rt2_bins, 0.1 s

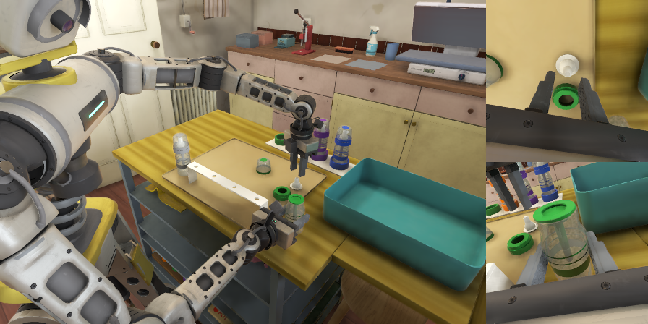R 508 103 54, 72 67 -19, 68 -73 0, 51. L 552 287 74, -1 0 -100, 42 -91 0, 33. Base. Camera 337 -503 603, 4 85 -53, 100 -6 -2

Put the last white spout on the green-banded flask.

0 128 128 128 128 128 128 163 128 128 126 128 128 128 178 128 128 128
